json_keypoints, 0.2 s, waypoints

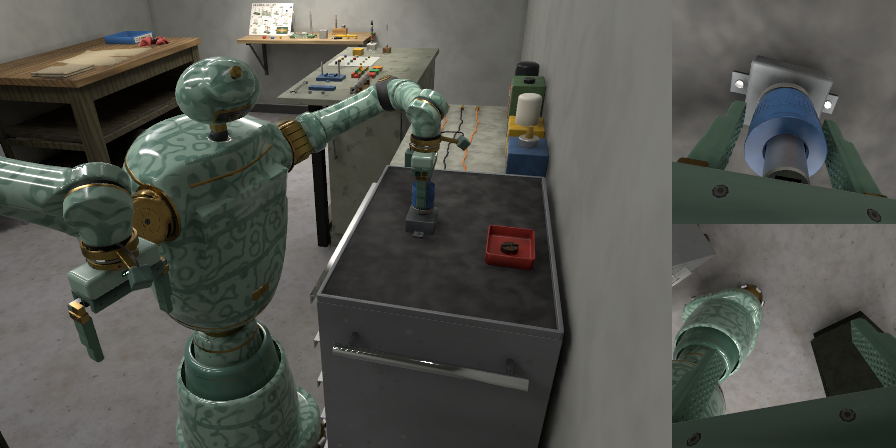R 308 -417 152, -4 -1 -100, 0 -100 1, 110. L 442 297 82, 0 0 -100, 29 -96 0, 64. Base. Camera 879 -722 628, -49 72 -49, 84 54 -4
{"right": {"points": [313.0, -415.6, 271.8, 307.8, -351.7, 151.3, 307.4, -481.7, 152.5]}, "left": {"points": [442.3, 297.3, 202.3, 454.4, 257.2, 82.3, 430.4, 337.6, 82.4]}, "base": [0.0, 0.0, 0.000]}

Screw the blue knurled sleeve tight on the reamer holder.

{"right": {"points": [313.1, -415.9, 271.7, 307.9, -351.9, 151.2, 307.5, -481.9, 152.4]}, "left": {"points": [442.5, 297.3, 203.0, 472.2, 267.8, 83.0, 412.8, 326.9, 83.0]}, "base": [0.1, 0.0, 0.000]}
